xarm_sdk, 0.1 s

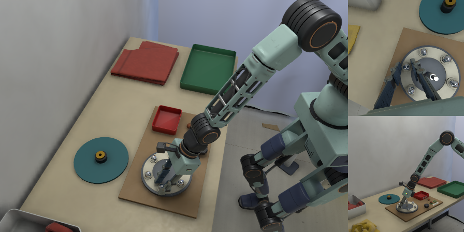R 621 140 58, 42 10 -90, 23 -97 0, 31. Base. Camera 664 577 900, -10 -65 -75, -99 10 5
arm.set_servo_cartesian([621.2, 140.1, 57.9, 179.9, -25.6, 13.4])
arm.set_gripper_position(194)
base.move(0.0, 0.0, 0.0)

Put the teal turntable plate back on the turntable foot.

arm.set_servo_cartesian([621.6, 139.7, 65.3, 179.9, -25.6, 13.3])
base.move(-0.1, -0.1, 0.0)
